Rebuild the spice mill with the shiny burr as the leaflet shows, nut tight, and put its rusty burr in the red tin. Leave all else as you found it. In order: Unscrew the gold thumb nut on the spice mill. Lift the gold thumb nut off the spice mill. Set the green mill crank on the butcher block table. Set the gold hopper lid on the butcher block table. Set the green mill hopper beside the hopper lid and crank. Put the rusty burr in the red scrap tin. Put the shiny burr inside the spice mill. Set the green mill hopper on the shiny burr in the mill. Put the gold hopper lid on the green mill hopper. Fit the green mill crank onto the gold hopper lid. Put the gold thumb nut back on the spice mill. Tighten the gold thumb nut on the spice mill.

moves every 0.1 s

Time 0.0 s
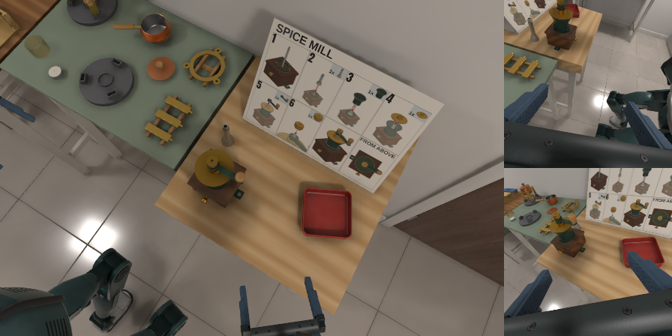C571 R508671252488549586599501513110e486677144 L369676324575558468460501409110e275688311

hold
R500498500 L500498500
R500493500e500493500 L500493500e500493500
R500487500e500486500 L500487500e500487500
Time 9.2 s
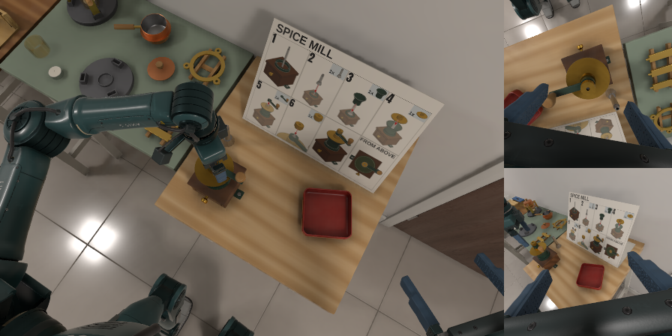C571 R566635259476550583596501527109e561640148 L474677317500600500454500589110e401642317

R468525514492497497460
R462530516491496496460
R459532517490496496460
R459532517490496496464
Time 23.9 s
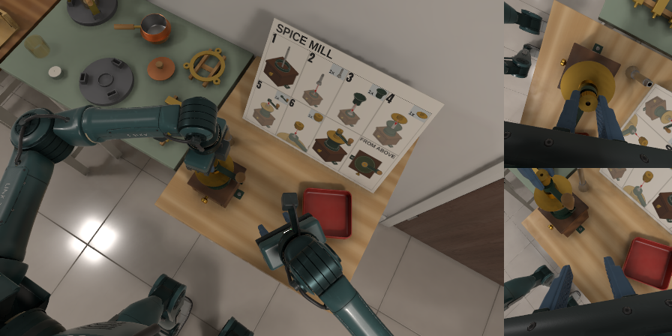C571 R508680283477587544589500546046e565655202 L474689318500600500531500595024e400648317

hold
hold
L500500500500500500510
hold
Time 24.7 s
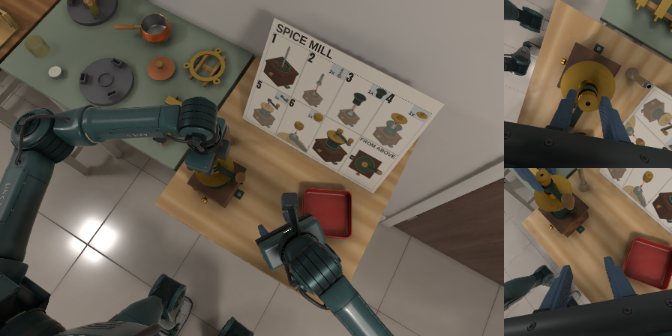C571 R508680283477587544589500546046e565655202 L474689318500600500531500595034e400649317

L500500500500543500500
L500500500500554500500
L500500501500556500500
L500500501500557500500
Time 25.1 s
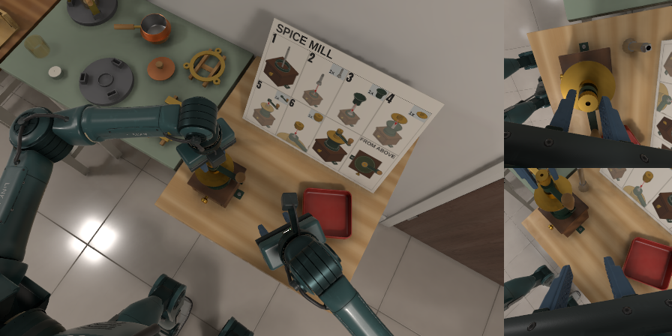C571 R508680283477587544589500546046e565655202 L474689318500600500586500552034e400648317

L500500500500557500500
L500500499500556499500
L500500500500556499500
L500500500501557500500
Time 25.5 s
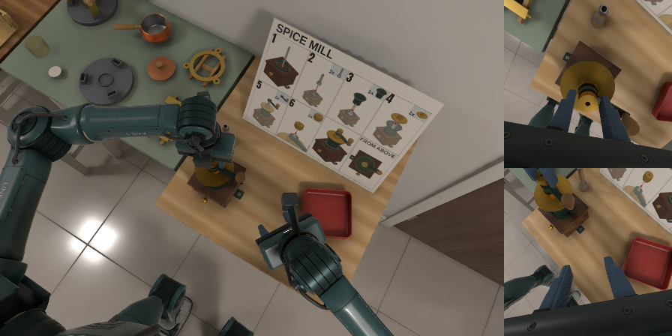C571 R508680283477587544589500546046e565655202 L474689318500600499596499472034e399647317

L500500500501557500500
L500500500500556500500
L500500500500556500500
L500500500500556500500
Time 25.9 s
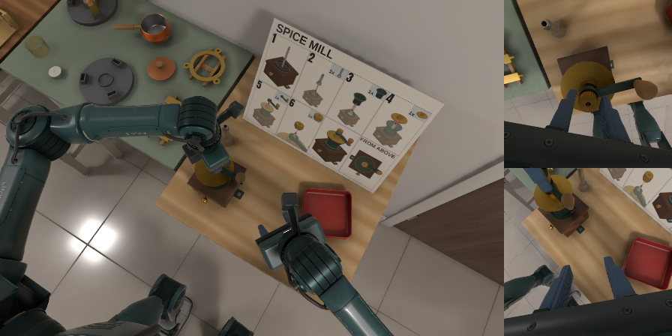C571 R508680283477587544589500546046e565655202 L474689318500600499553499415034e400646317

L500500500501557500500
L500500500501557500500
L500500500500556500500
L500500500500556500500
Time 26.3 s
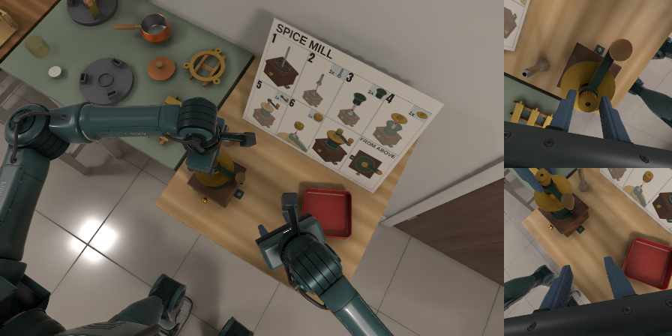C571 R508680283477587544589500546046e565655202 L474689318500600500464500407034e399645317

L500500500500556500500
L500500500500557500500
L500500500500556500500
L500500500500556500500
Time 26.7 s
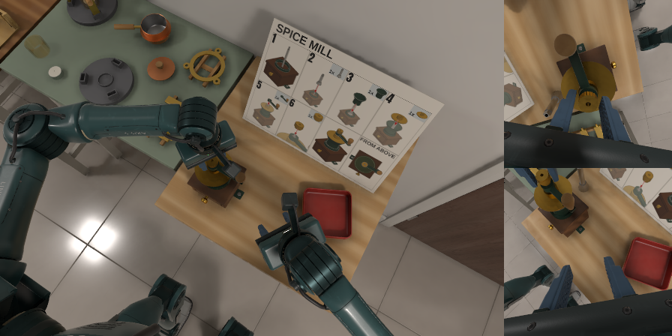C571 R508680283477587544589500546046e565655202 L474689318500600500411500455034e399645317

L500500500500556500500
L500500500500557500500
L500500500500557500500
L500500500501556500500
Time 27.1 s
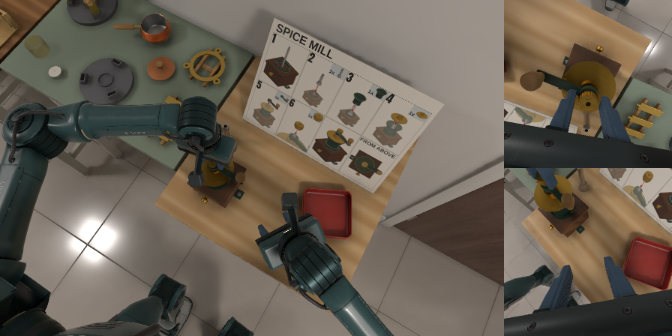C571 R508680283477587544589500546046e565655202 L474689318500600499410500544034e399644317

L500500500501556500500
L500500500500557500500
L500500500500553500500
L500501501500533500500
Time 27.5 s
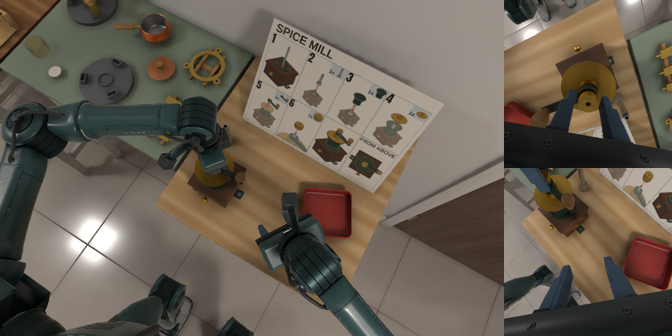C571 R508680283477587544589500546046e565655202 L474689318500600499470501595034e399644317

L500500500500512500500
L500500500500502500500
L500500500500500500481
hold
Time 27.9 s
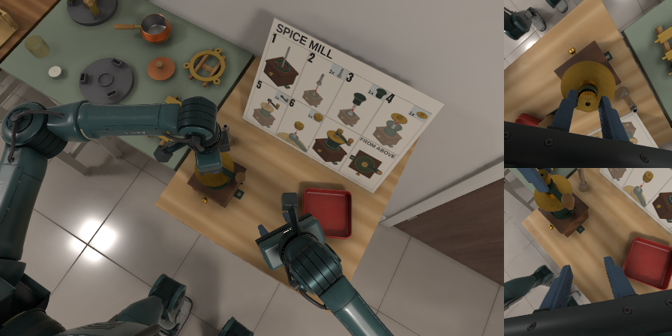C571 R508680283477587544589500546046e565655202 L474689318500600499481501598028e399644317

hold
hold
L500500500500496500500
L500500500500477500500
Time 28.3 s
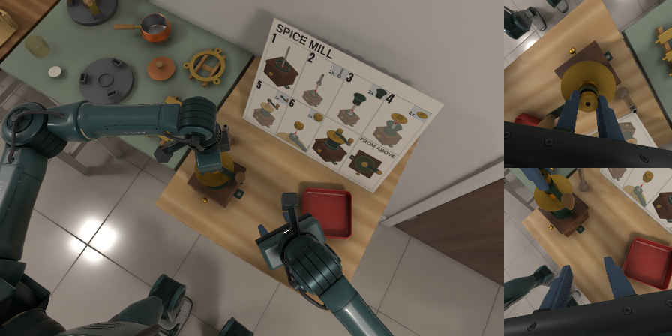C571 R508680283477587544589500546046e565655202 L474689318500600499479501598025e399644317

L500500500500456500500
L500500500500446500500
L500500500500444500500
L500500500500444500500
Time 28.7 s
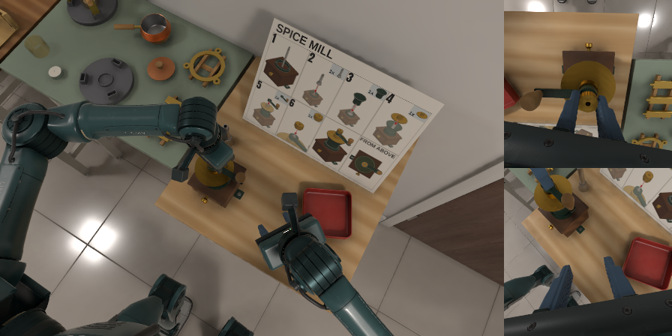C571 R508680283477587544589500546046e565655202 L474689318500600500427500568025e399644317

L500500500499444500500
L500500500499443500500
L500500500500443500500
L500500500500444500500
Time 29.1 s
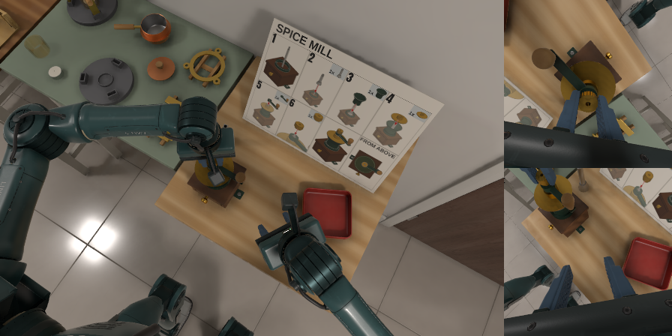C571 R508680283477587544589500546046e565655202 L474689318500600500402500481025e399645317

L501500500500444500500e500499500
L501500500500443500500
L501500500500443499500
L501500500500444499500
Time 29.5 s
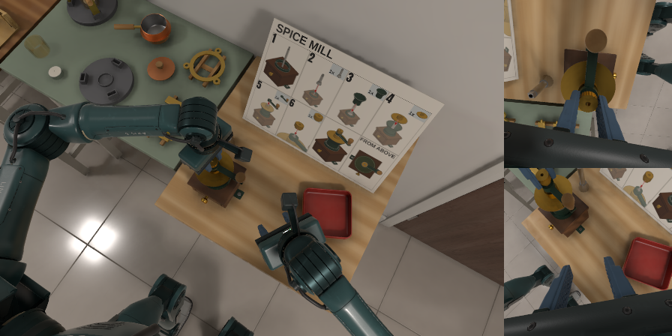C571 R508680283477587544589500546046e565655202 L474689318500600500447500415025e399645317

L501500500499444500500
L501500500500443500500
L501500500500443500500
L501500500500444499500
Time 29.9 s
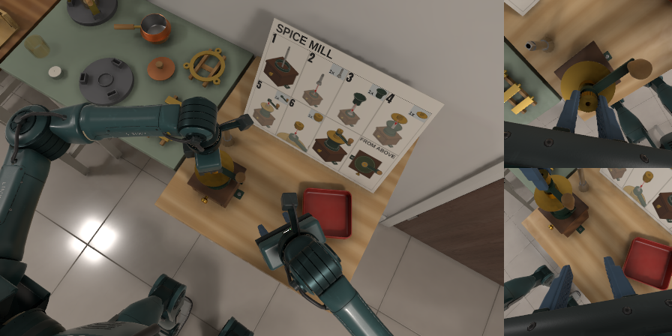C571 R508680283477587544589500546046e565655202 L474689318500600500517500401025e400646317

L501500500500444499500
L501500500500443500500
L501500500499443500500
L501500500499443499500
